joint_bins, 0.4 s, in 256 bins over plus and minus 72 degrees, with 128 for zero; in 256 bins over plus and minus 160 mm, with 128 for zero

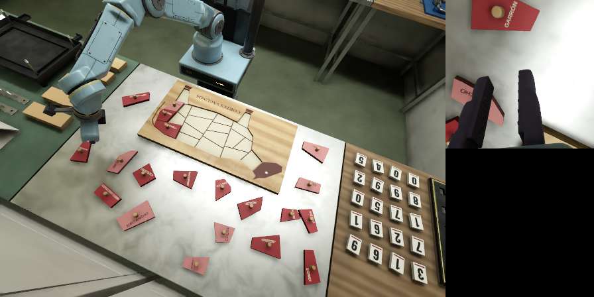R joints 13 52 17 59 -49 71 -142, 752 -103 86, 19 -21 -96, -75 -66 0, 26. Torso joints 414. Base. Camera 960 373 697, -48 -10 -87, -38 92 10

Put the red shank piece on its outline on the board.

129 140 126 111 126 127 121 93 128 128 128 128
